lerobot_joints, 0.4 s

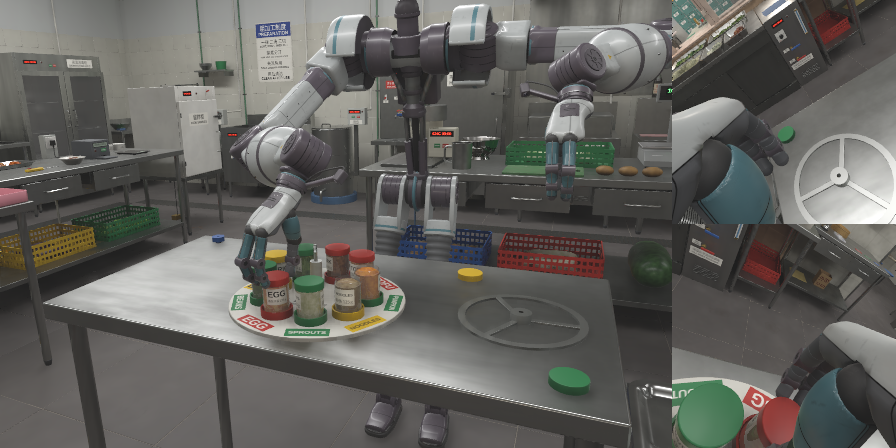R joints 65 20 -58 81 17 -85 69, 830 -62 96, 0 0 -100, 93 -37 0, 50, tips 21 20 153, 30 90 154, 5 91 154. L joints 72 87 -69 123 57 -54 47, 578 440 248, 1 0 -100, -100 -1 -1, 75, tips 21 -10 153, 30 -106 155, 6 -106 155. Torso joints 539. Base. Camera 1666 423 445, -89 -37 -25, -38 92 -3
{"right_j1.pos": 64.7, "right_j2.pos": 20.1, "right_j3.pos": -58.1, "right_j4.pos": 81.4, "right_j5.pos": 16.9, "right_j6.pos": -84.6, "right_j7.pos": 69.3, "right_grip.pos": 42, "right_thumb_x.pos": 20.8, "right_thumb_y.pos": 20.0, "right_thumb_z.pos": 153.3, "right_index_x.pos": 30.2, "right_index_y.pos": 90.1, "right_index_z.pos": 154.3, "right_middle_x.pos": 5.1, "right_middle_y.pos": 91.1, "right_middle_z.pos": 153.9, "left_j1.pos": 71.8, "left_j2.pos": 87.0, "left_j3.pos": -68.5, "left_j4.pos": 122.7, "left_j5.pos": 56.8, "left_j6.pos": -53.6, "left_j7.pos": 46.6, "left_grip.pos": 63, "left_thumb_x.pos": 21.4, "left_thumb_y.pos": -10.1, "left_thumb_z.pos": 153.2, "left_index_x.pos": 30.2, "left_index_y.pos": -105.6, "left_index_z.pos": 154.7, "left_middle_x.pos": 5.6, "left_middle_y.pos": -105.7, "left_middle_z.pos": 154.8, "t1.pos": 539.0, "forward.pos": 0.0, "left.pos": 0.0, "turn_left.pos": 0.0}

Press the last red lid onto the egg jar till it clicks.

{"right_j1.pos": 64.8, "right_j2.pos": 20.1, "right_j3.pos": -58.0, "right_j4.pos": 81.4, "right_j5.pos": 17.0, "right_j6.pos": -84.7, "right_j7.pos": 69.3, "right_grip.pos": 45, "right_thumb_x.pos": 20.6, "right_thumb_y.pos": 17.5, "right_thumb_z.pos": 152.8, "right_index_x.pos": 30.3, "right_index_y.pos": 93.0, "right_index_z.pos": 154.4, "right_middle_x.pos": 5.2, "right_middle_y.pos": 94.2, "right_middle_z.pos": 154.1, "left_j1.pos": 71.8, "left_j2.pos": 87.0, "left_j3.pos": -68.6, "left_j4.pos": 122.7, "left_j5.pos": 56.7, "left_j6.pos": -53.5, "left_j7.pos": 46.6, "left_grip.pos": 64, "left_thumb_x.pos": 20.8, "left_thumb_y.pos": -9.9, "left_thumb_z.pos": 153.2, "left_index_x.pos": 30.1, "left_index_y.pos": -106.3, "left_index_z.pos": 154.6, "left_middle_x.pos": 5.6, "left_middle_y.pos": -105.9, "left_middle_z.pos": 154.9, "t1.pos": 539.1, "forward.pos": 0.0, "left.pos": 0.0, "turn_left.pos": 0.0}
